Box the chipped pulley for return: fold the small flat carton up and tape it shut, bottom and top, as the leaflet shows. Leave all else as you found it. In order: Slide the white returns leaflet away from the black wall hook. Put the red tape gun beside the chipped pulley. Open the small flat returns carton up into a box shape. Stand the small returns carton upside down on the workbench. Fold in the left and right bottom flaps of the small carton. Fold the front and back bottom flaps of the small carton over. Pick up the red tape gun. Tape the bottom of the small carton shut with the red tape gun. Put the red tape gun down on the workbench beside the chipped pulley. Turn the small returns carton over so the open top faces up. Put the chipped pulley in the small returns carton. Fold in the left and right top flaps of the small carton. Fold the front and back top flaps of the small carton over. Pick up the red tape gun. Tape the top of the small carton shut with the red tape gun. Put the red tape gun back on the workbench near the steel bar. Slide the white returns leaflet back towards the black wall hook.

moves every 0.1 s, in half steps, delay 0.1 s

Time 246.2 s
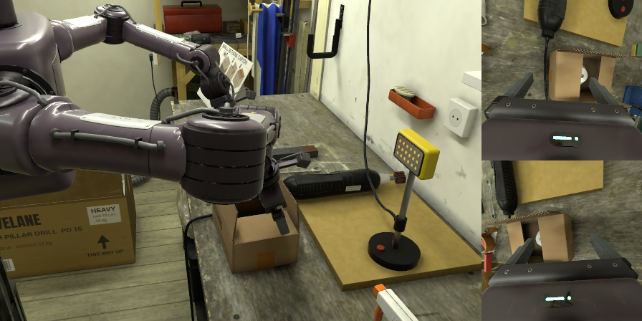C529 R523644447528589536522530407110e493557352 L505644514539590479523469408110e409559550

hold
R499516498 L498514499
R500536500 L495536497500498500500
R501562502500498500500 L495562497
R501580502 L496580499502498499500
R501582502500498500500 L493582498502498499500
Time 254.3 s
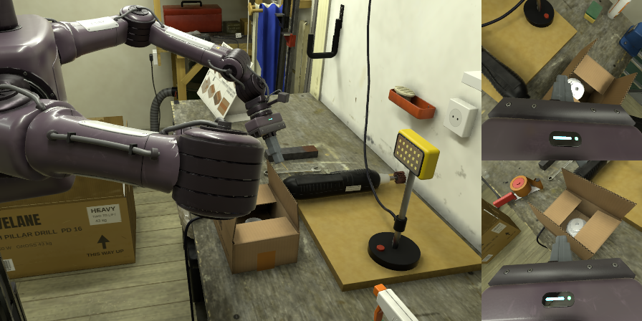C529 R488638462526571566588510454000e492560348 L529639495537579451431488428000e430558538

R459496517504482484500 L526496474502524483500
R472496512503488489500 L518496481501518487500
R485498504502494493500 L508498490500510494500
hold
hold
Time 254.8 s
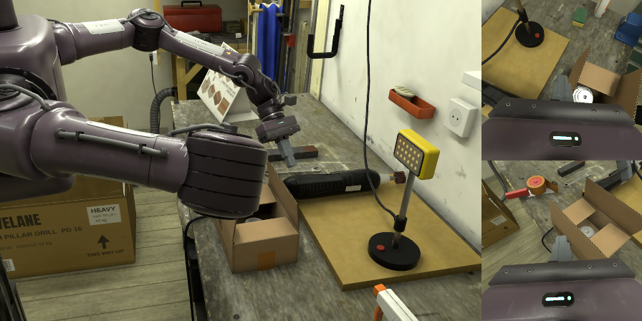C529 R479637466526565572595499468000e493562351 L536638490536575444417498444000e436559532

R498498499
hold
hold
R498498501 L498498499
R499500502
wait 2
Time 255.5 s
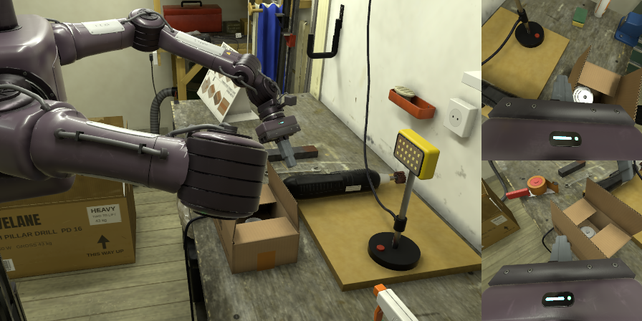C529 R479637467526565572595499467000e493562352 L536638490536575444417498444000e436559532

R498498499
hold
R501506502 L498504499
R503518510 L498516499
R505538519e508518529 L496534499
R510558529e509526543 L496552501
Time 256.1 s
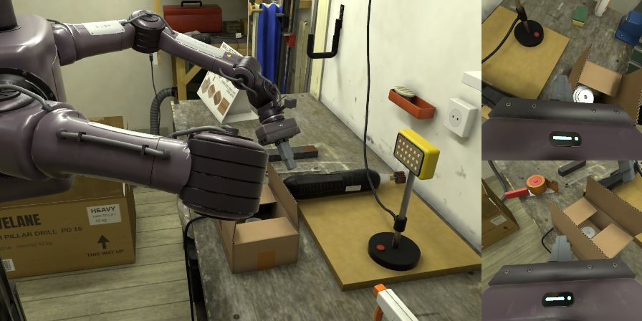C529 R480641469525565572595499467000e494565355 L536642489536575444417498444000e437561531

R511562532e507532544 L498558499
R507552527 L498550499
R513530519 L489526497
R528504511 L473502493
R539488508 L462488489
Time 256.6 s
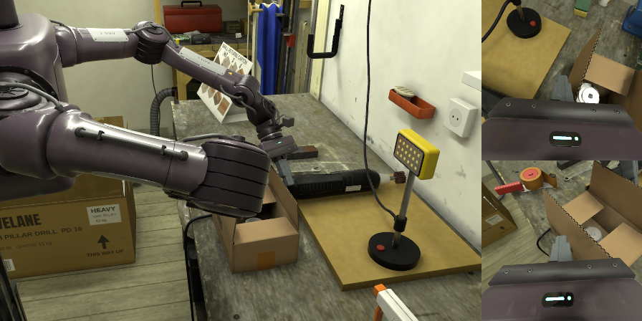C529 R485653476525565572595499467000e495570363 L534653489536575444417498444000e437566531

R546490509 L455488487
R548502510 L451496486
R553508513 L448506485
R553514513 L446518483
R551520512 L445528481
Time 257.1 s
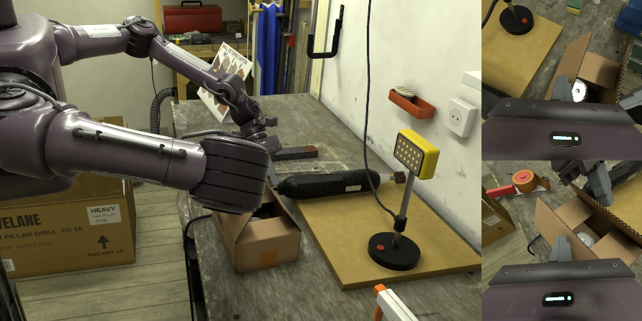C529 R496654479524565572595500468000e495570363 L524652487537575445418500443000e430565538

R544528509 L450538484
R537536507 L457548486
R532540504 L468552490
R525540502 L480548493
R516532498 L488536495
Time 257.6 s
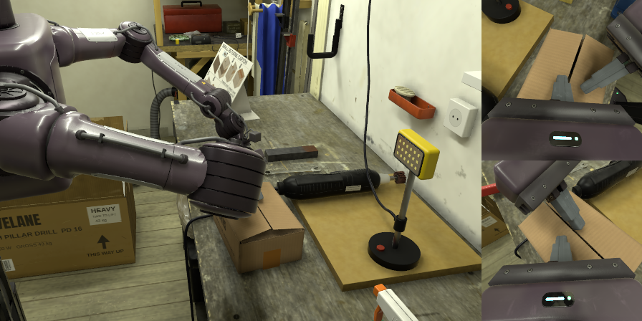C529 R504662481524565572595500468000e494574367 L514662484537574444417499444000e425569540

R505518497 L493520498
L493508498
R497508495
hold
R495498495 L496498499
R492484494e504484501 L498482499
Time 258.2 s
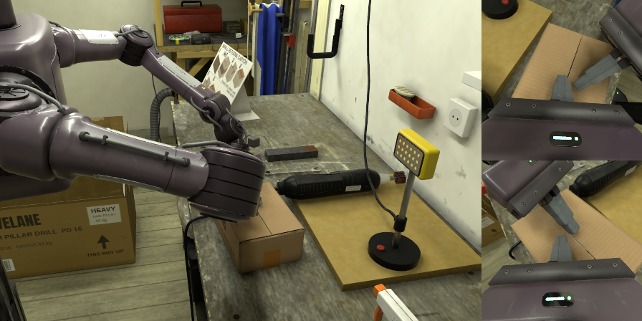C529 R506665481526564572595499468000e494576368 L514665484537574444417499444000e425571540

R486464493 L509462502
R473450493 L522446505
R460450490 L537444509
R451456488 L551452512
R452460475501502502500 L539454516
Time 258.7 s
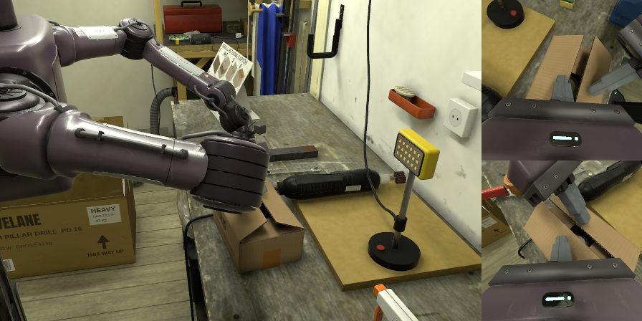C529 R499654480526565572595499467000e495569364 L520654486536575444417498444000e428565539

R463462454504508507500 L515446525
R469466446511518518500 L489444536500498500500
R476472455516534531500 L473448546502494499500
R482478463520544538515e484516455 L463466555502490501500
R487480466523546541500e482516455 L454494562503486503500
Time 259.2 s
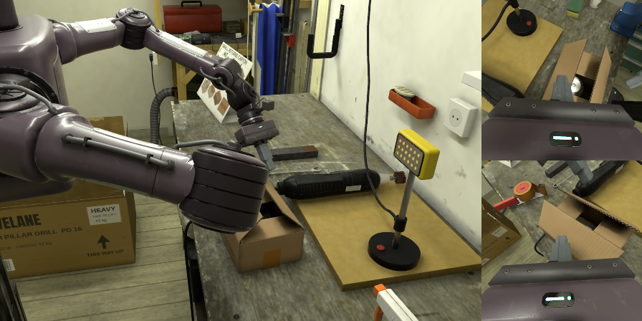C529 R491645468528563572585518451000e491570349 L520640495538575446419499441000e420558544

R491482465526546543500e477520452 L450514563503482505540
R495482464526546543500e476518455 L450520561503480505540
R498480461526544543500 L450518561503480503540
R500480461527544540500 L447518559503482503540
R502482460527544540500 L445518560503482503540e450498515
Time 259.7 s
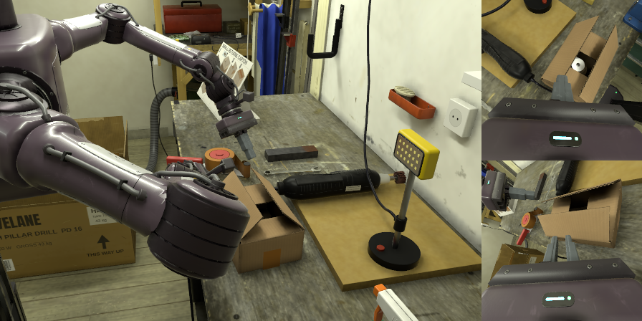C529 R490640459536558573542560432015e484574335 L507644513544578455431498428002e404559551

R506484461530542542500 L448518561501480502540
R512486460532542541500 L450518561501480502537
R513484462532542541500 L448518561503480503500
R513484462532540541500 L448518561502480501500
R511486462532540541500 L448518561502482501500
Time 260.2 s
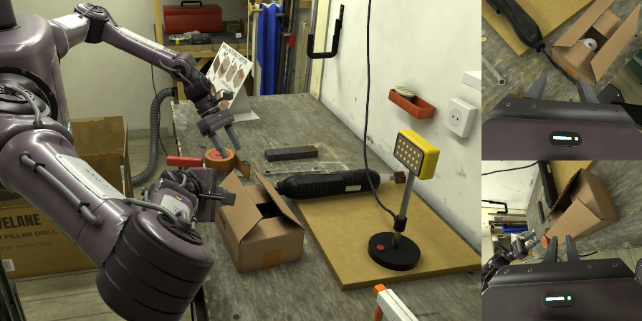C529 R492636448543553573486584447015e475575323 L493649530549580466445498416060e388560554

R513486462534540543500 L447516559502482501500
R513484462536538542500 L448516561502480501500
R512486460535538540500 L448518561502480499500
R512486460536538542500 L448518561500480500500
R507488465538536542500 L450516561500480500500
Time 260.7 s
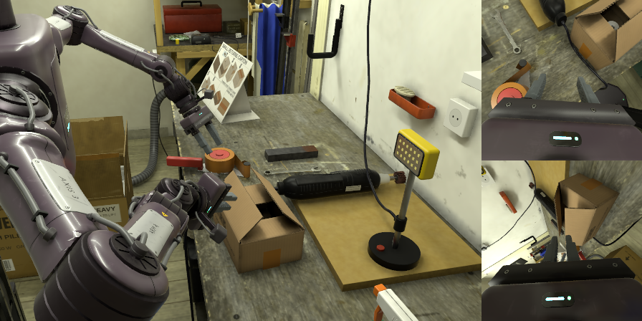C529 R496632438550548572439579489015e465572314 L479655548554581476462498408060e374562554

R503492472538536542500 L450516561502480499500
R496496491540534541500e503504503 L448518561502480499500
R490498517539534539500 L448516561501480498500
R488498534539534539500 L448516561499480498500
R487500538542534541500 L448516561499482498500
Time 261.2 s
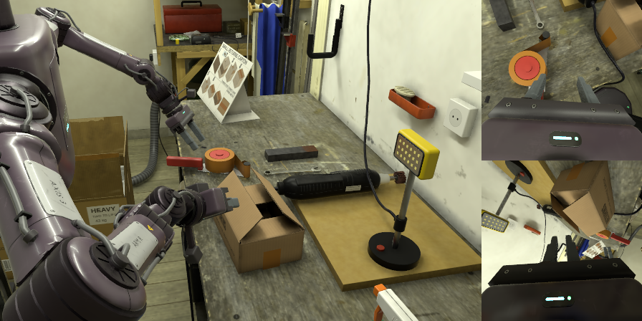C529 R496630437556542571419544538015e467576316 L465659565558580487480499402060e363562551

R485498539541532539500 L449516559501486498500
R482498542539528537500 L450516554
R481498544530520527500 L456514545500498500500
R481500544 L467508531
R484500533502502501500 L480504518
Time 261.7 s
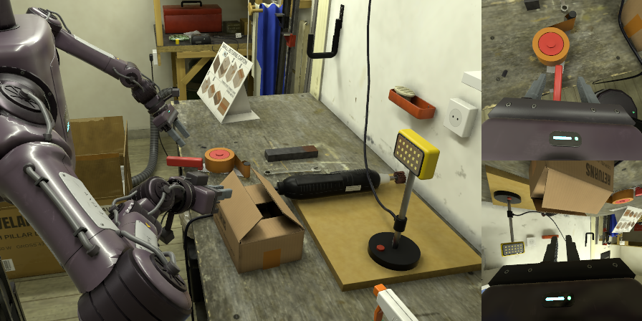C529 R492630448561538570424503565015e473588326 L453664579560579492488499401060e359562550

hold
R498498499
Re507494504
hold
hold
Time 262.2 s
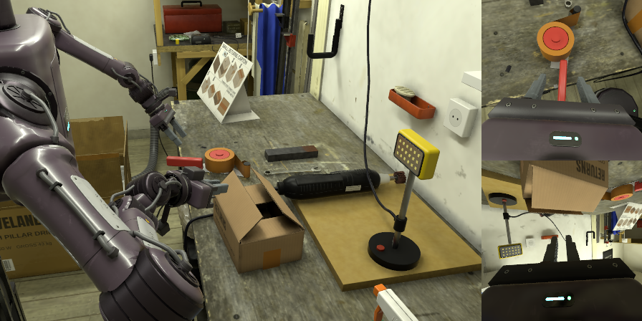C529 R490630452561537570424501565015e475592332 L451665582560580492488499401060e359562550

hold
hold
hold
R498500494 L501496496
hold
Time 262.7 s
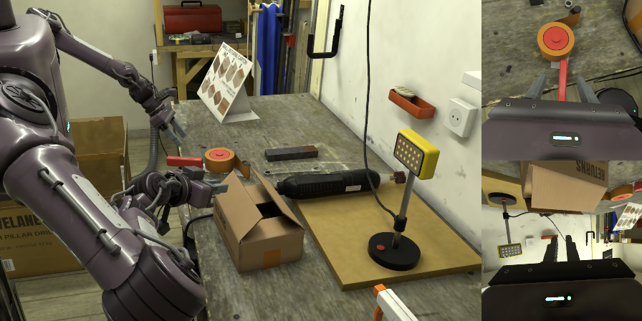C529 R490630453561537570424501565015e475592332 L451665582560580492488499401060e359562550

hold
hold
L505516495500500500490
L512538491
L524562488500498500500
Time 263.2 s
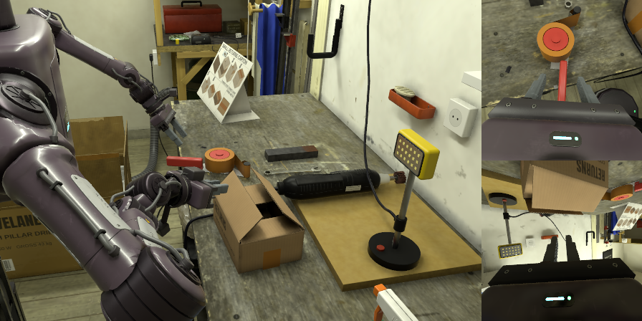C529 R490630452561537570424501565015e475592332 L452667581560580492488499401060e363563551

L533578485502496499500
L542578485
L542568487
L535550491
L521530494
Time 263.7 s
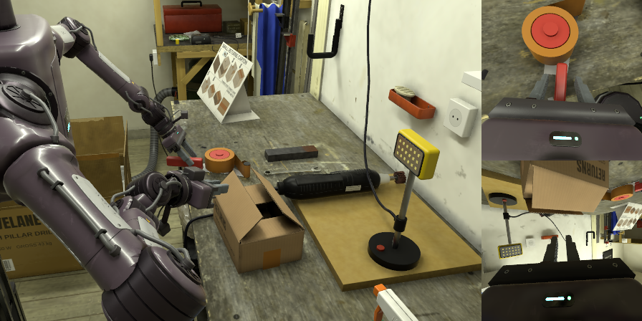C529 R491630452561538570424501565015e475592332 L461685579560580493490499401050e379571553

L509512496
hold
L499498498500500500500
L499498498500500500460
L499498498500500500460
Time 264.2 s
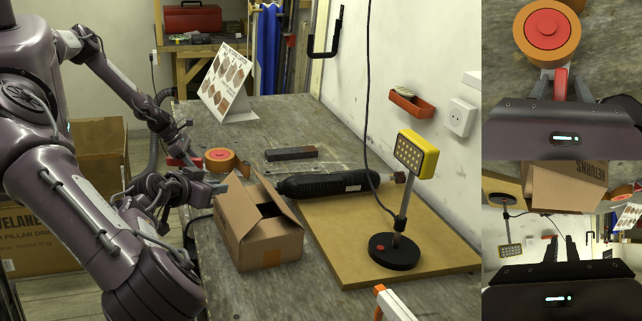C529 R490630452561537570424501565015e475592332 L464690578560580493490499401050e384574553

L499498496500500500460
hold
hold
L498496499500500500460
hold
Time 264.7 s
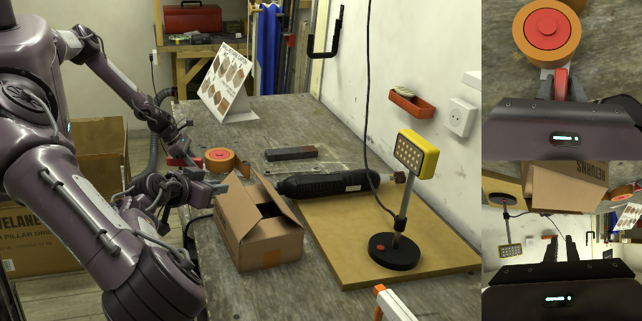C529 R491630452561537570424501565015e475592332 L465690578560580493490499401026e384574553

hold
hold
hold
L499476498
L501450498
R497498495 L505418497
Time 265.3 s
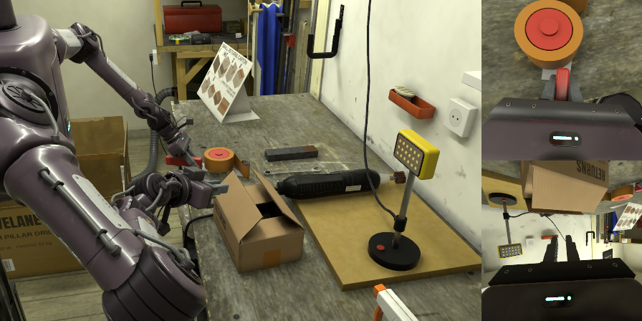C529 R491630453561538570424501565015e475592332 L464687578559580493490499401022e383573553

L506398492499498496500
L513404486491488496500
L518422483481474497500
L520442482468462496500
L519454487459454494500
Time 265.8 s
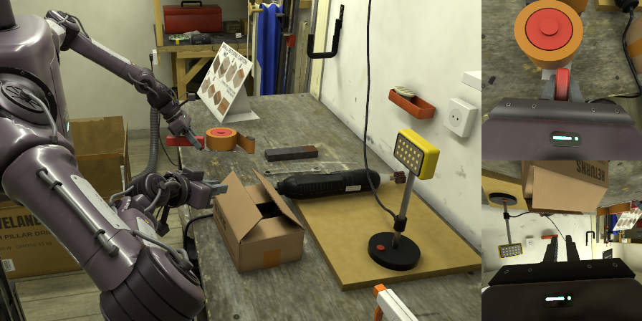C529 R490630452561537570424501565015e475592331 L468666576560579493504488401022e371565553

L517460485455450495500
L514460484455450495500
L516458483455452495500
L516458483456452497500
L516458483456452497500
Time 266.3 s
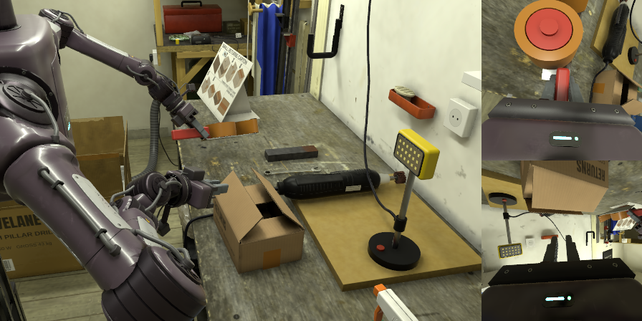C529 R490630452561537570424502565015e475592332 L472656572566575490546449427022e367563552

L516460483454452498500
L516460483452454498500
L515460486454454498500
L514460484454454498500
L514460484452456498500
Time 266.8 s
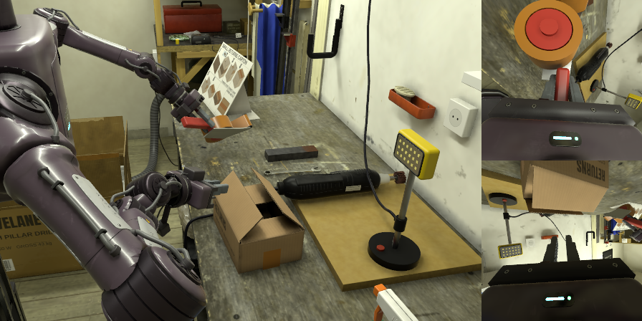C529 R491630452561538570424501565015e475592332 L478645568571569488569428490022e364562552

L516458483450456499500
L516458483450456499500
L516460483451458501500
L514460484449458501500
L514460484449458501500
